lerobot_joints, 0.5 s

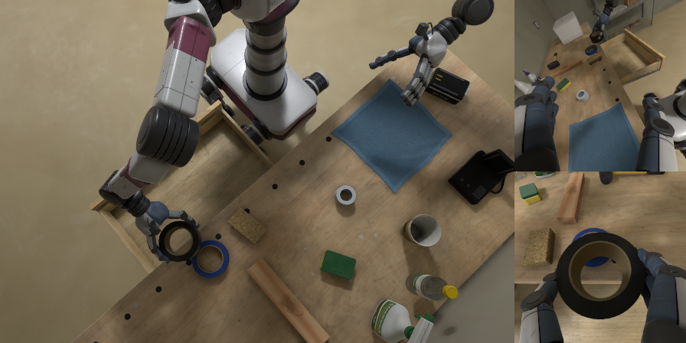R joints 111 41 -50 96 -68 75 119, 381 -656 250, 77 4 -64, 6 -100 1, 107, tips 0 -63 146, 23 59 148, 0 62 147, -23 60 147. L joints 125 40 36 111 20 -35 -52, 463 48 435, -5 -89 -46, -87 26 -41, 126, tips 0 76 145, 23 -74 147, 0 -74 147, -23 -74 147. Torso joints 318. Camera 554 -487 1306, -16 13 -98, 66 75 -1
{"right_j1.pos": 110.9, "right_j2.pos": 41.5, "right_j3.pos": -49.9, "right_j4.pos": 96.1, "right_j5.pos": -67.8, "right_j6.pos": 75.4, "right_j7.pos": 119.3, "right_grip.pos": 85, "right_thumb_x.pos": 0.0, "right_thumb_y.pos": -62.8, "right_thumb_z.pos": 146.1, "right_index_x.pos": 23.0, "right_index_y.pos": 59.2, "right_index_z.pos": 147.6, "right_middle_x.pos": 0.0, "right_middle_y.pos": 61.6, "right_middle_z.pos": 146.9, "right_ring_x.pos": -23.0, "right_ring_y.pos": 59.8, "right_ring_z.pos": 147.3, "left_j1.pos": 124.9, "left_j2.pos": 39.5, "left_j3.pos": 35.6, "left_j4.pos": 110.7, "left_j5.pos": 19.8, "left_j6.pos": -35.4, "left_j7.pos": -51.7, "left_grip.pos": 100, "left_thumb_x.pos": 0.0, "left_thumb_y.pos": 75.8, "left_thumb_z.pos": 144.9, "left_index_x.pos": 23.0, "left_index_y.pos": -74.1, "left_index_z.pos": 146.5, "left_middle_x.pos": 0.0, "left_middle_y.pos": -74.1, "left_middle_z.pos": 146.5, "left_ring_x.pos": -23.0, "left_ring_y.pos": -74.1, "left_ring_z.pos": 146.5, "t1.pos": 318.3}

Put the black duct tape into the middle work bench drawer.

{"right_j1.pos": 105.1, "right_j2.pos": 42.5, "right_j3.pos": -48.4, "right_j4.pos": 103.5, "right_j5.pos": -80.9, "right_j6.pos": 86.5, "right_j7.pos": 97.8, "right_grip.pos": 73, "right_thumb_x.pos": 0.0, "right_thumb_y.pos": -32.5, "right_thumb_z.pos": 147.0, "right_index_x.pos": 23.0, "right_index_y.pos": 43.4, "right_index_z.pos": 148.8, "right_middle_x.pos": 0.0, "right_middle_y.pos": 42.8, "right_middle_z.pos": 148.9, "right_ring_x.pos": -23.0, "right_ring_y.pos": 44.1, "right_ring_z.pos": 148.6, "left_j1.pos": 124.9, "left_j2.pos": 39.5, "left_j3.pos": 35.6, "left_j4.pos": 110.7, "left_j5.pos": 19.8, "left_j6.pos": -35.4, "left_j7.pos": -51.7, "left_grip.pos": 100, "left_thumb_x.pos": 0.0, "left_thumb_y.pos": 75.8, "left_thumb_z.pos": 144.9, "left_index_x.pos": 23.0, "left_index_y.pos": -74.1, "left_index_z.pos": 146.5, "left_middle_x.pos": 0.0, "left_middle_y.pos": -74.1, "left_middle_z.pos": 146.5, "left_ring_x.pos": -23.0, "left_ring_y.pos": -74.1, "left_ring_z.pos": 146.5, "t1.pos": 318.3}
